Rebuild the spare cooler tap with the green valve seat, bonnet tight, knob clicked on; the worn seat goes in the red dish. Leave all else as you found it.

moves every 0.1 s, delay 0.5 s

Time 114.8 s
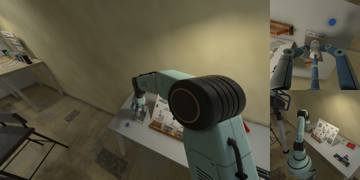C540 R506638355500600500432500573033t500476647i521512647m479512647e535535283

R500500500500551500500
R500500500500551500500
R500500500500552500500
R500500500500551500500
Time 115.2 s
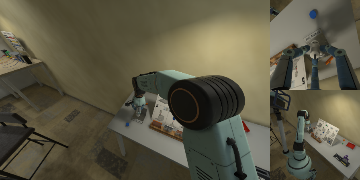C540 R506638355500600500504500600033t500476647i521512647m479512647e535536283

R500500500500550500500
R500500500500551500500
R500500500500551500500
R500499500500551500500
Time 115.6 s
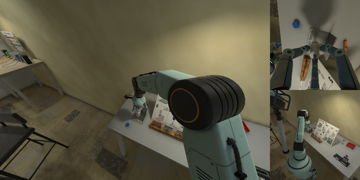C540 R506638355500600500573500569033t500476647i521512647m479512647e535536283

R500499500500551500500
R500500500500548500500
R500501500499529500500
R500500500499510500500
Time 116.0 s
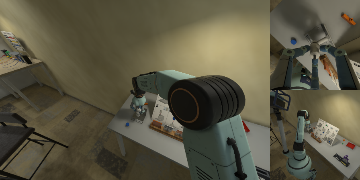C540 R506638355500600500600500497033t500476647i521512647m479512647e535535283

hold
hold
R500500500500499499500t500506500i496498500m505497500
hold
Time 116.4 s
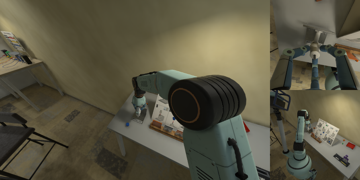C540 R506637355500600500570501429033t500476647i521512647m479512647e535535283

R500500500500498500500t500506500i496498500m505497500
Rt500504500i495497500m502499500
R501500500500499500500t500501499
R500501500500498500500t500503498i498499499m504498498
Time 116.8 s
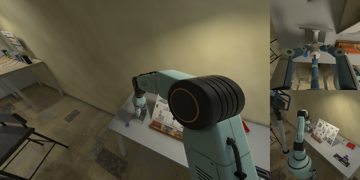C540 R506637355500600500564500423033t500476647i521512647m479512647e535536283

R500501499500498500500t500508496i494496496m510495495
R500500499500494500500t500513495i489493493m515491492
R500500500500477500500t500515494i485491492m517490491
R500500500500459500500
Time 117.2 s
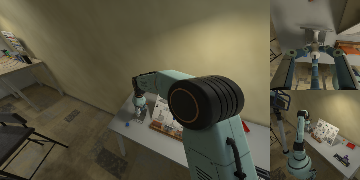C540 R506637355500600500565500424024t500480648i517510647m482510648e535536283

R501500500500451500500
R501499500500449500500
R501499499500448501500
R501500499500448501500
